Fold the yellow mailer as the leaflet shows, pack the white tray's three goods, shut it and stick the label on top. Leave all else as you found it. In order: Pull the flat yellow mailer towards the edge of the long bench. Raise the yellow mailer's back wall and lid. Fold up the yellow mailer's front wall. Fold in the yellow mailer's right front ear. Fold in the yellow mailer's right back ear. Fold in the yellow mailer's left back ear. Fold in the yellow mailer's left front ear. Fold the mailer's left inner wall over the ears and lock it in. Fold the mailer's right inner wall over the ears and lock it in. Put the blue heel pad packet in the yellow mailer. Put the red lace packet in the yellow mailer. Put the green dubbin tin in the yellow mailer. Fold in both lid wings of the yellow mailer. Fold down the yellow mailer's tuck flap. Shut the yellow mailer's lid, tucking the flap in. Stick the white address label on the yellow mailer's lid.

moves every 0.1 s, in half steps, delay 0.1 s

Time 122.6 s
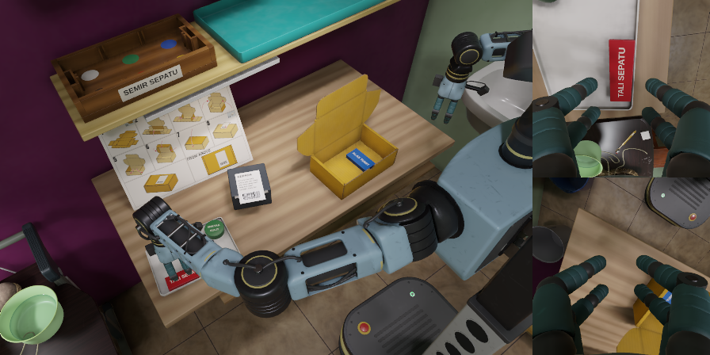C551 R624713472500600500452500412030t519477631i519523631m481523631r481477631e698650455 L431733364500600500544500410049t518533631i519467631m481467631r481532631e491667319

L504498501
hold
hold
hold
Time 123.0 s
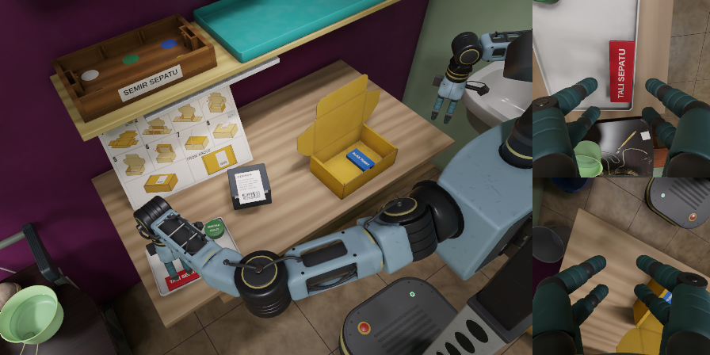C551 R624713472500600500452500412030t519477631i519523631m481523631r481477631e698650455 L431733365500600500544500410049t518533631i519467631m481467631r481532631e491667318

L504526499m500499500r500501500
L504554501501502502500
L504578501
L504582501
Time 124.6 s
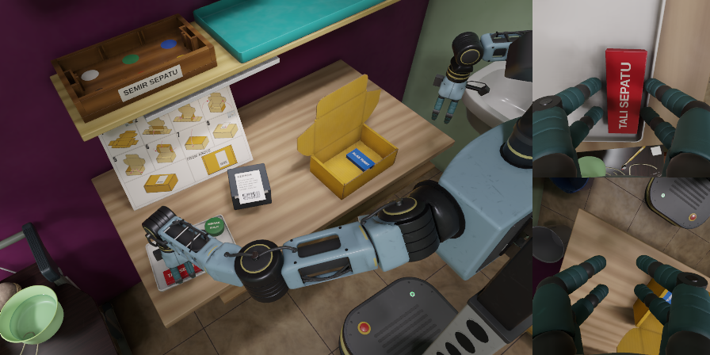C551 R624713472500600500452500412030t519477631i519523631m481523631r481477631e698650455 L429751370500600499543499410043t518532631i519472631m481471631r481531631e490675329

L502506499i500506500m500505500
Li500506500m500505500
Li500506500m500505500
Li500506500m500505500r500499500
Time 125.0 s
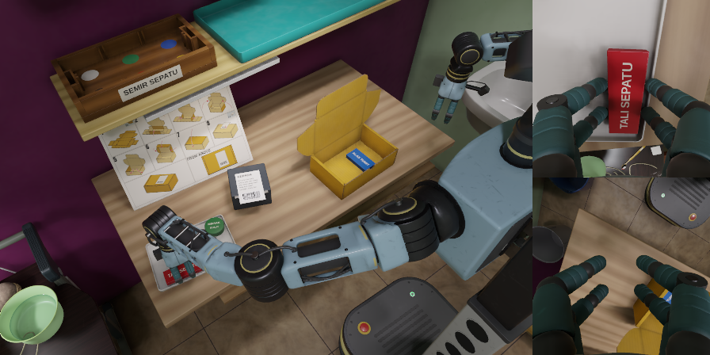C551 R624713472500600500452500412030t519477631i519523631m481523631r481477631e698650455 L429751370500600499543499410037t518533631i519479632m481477631r481532631e490675329

Li500501500m500505500
Lt500499500i500503499m500502499r500497500
Lt500496500i500506498m500504498r500494499
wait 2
L502502499m500504499
L502482499502506499500
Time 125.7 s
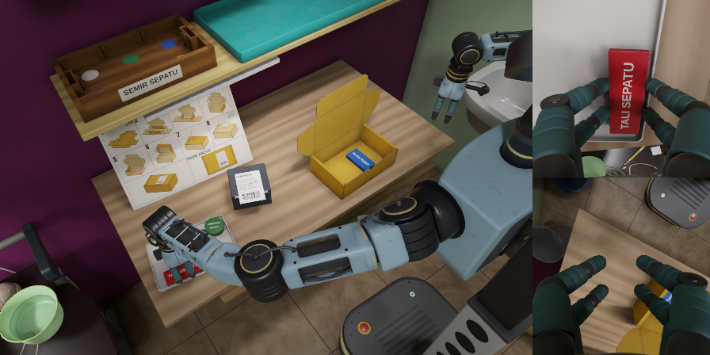C551 R624713472500600500452500412030t519477631i519523631m481523631r481477631e698650455 L429751370500600499543499410035t518532631i519481631m481479631r481531631e490675329

L502452499502512501500
L502410499502520501500
L504376499501528502500
L519364507500534500500
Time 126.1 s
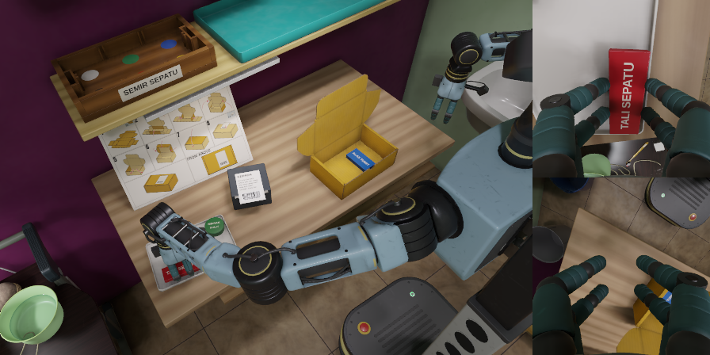C551 R623713472500600500452500412030t519477631i519523631m481523631r481477631e698650455 L429746370500600500538500408035t518532631i519481631m481479631r481531631e490673326

L539370519500538500500
L570400537499540498500
L598432554499540498500
L620462566499538498500
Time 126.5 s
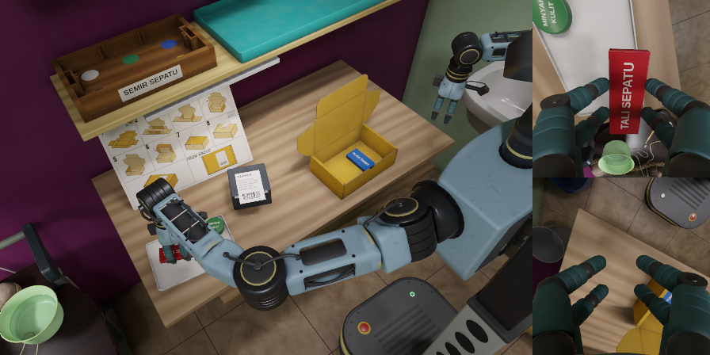C551 R624713472500600500452500412030t519477631i519523631m481523631r481477631e698650455 L434725373499600500519500402035t518532631i519481631m481479631r481531631e490666321

L633482573499536498500
L638492575499536498500
L641496578501536498500
L641498578501536498500
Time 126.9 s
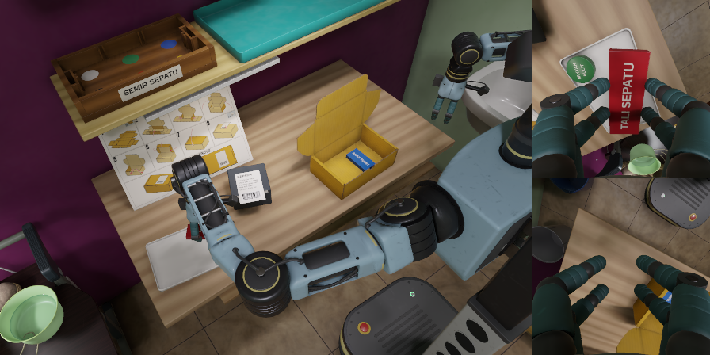C551 R624713472500600500452500412030t519477631i519523631m481523631r481477631e698650455 L456720386499600499496499400035t518532631i519481631m481479631r481531631e491665318

L641498578501536498500e490514536
L642498576499536498500e489516545
L641496578499536498500
L641496578501536498500
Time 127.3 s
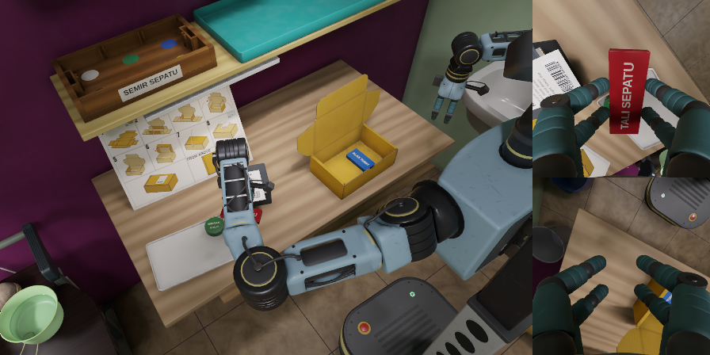C551 R624713472500600500452500412030t519477631i519523631m481523631r481477631e698650455 L478720399499600500476499403035t518532631i519481631m481479631r481531631e490667324

L641498578501536498500
L640498577501536498500
L640498577499536498500
L638498577499536498500e511532618
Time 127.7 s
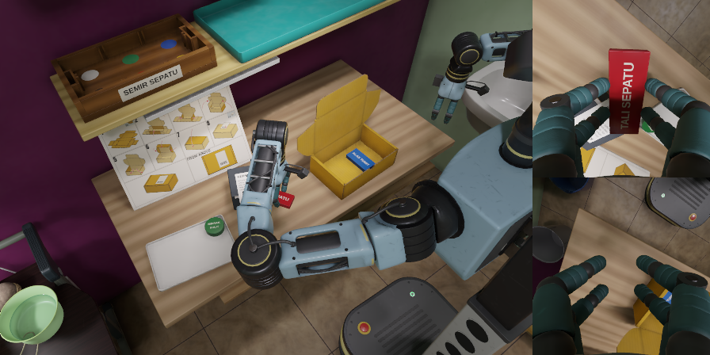C551 R624713472500600500452500412030t519477631i519523631m481523631r481477631e698650455 L498720410499600500459500409035t518532631i519481631m481479631r481531631e489671334

L636498582502536499500e518526622
L631500588502534499500e528522627
L626504591502534499500e540520632
L620508599501536498500e553516634
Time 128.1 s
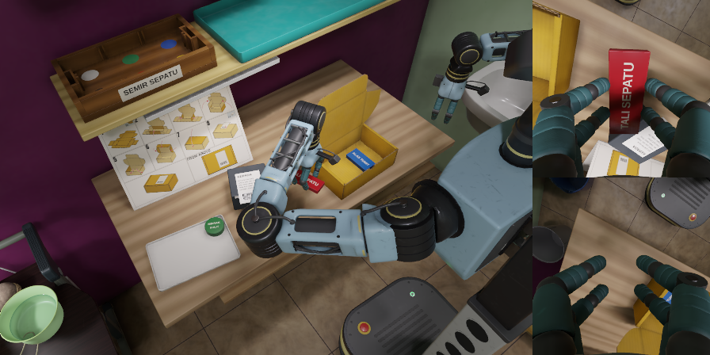C551 R624713472500600500452500412030t519477631i519523631m481523631r481477631e698650455 L523720425499600499440499420035t518532631i519481631m481479631r481531631e493677360

L615512603502536499500
L607512603502534499500
L599512598502532499500
L581510580502526499500
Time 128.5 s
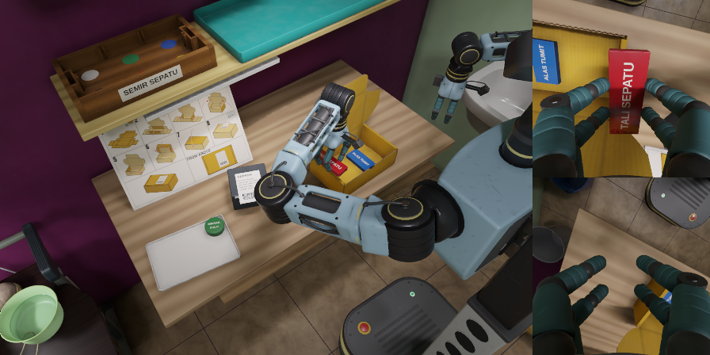C551 R624713472500600500452500412030t519477631i519523631m481523631r481477631e698650455 L541722442500600499425499433035t518532631i519481631m481479631r481531631e504679380

L560508561502520499500
L536504537
hold
hold
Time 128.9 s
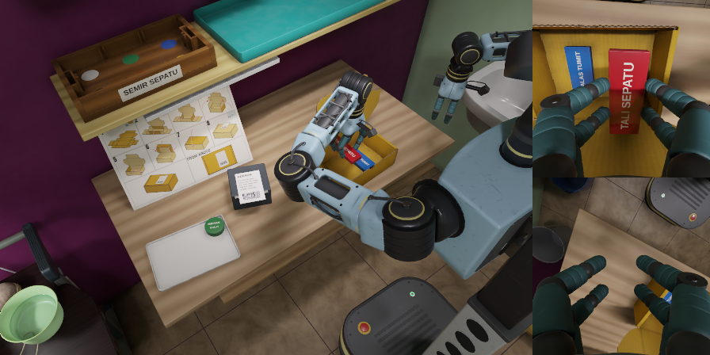C551 R624713472500600500452500412030t519477631i519523631m481523631r481477631e698650455 L550723452499600499419499442035t518532631i519481631m481479631r481531631e510678388

hold
L499500498502502499500
hold
hold
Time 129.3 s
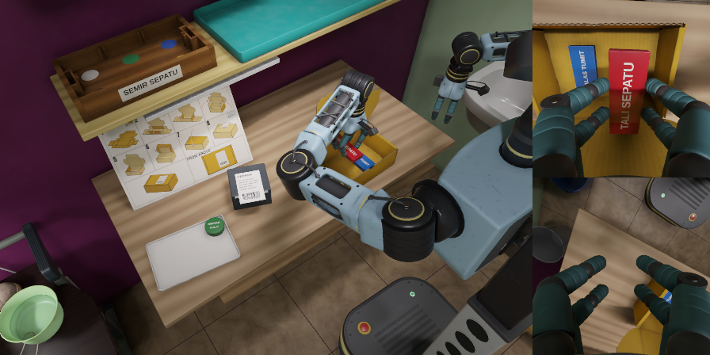C551 R624713472500600500452500412030t519477631i519523631m481523631r481477631e698650455 L551723453500600500418500442035t518532631i519481631m481479631r481531631e511678389

hold
L499530498
L502562499500498500500
L504592501
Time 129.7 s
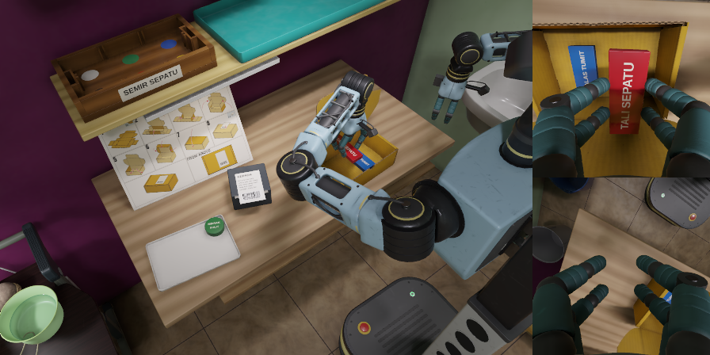C551 R624713472500600500452500412030t519477631i519523631m481523631r481477631e698650455 L551727453500600500418500443035t518532631i519481631m481479631r481531631e511680388

L507604502
L504608501
L504602499
L501584498
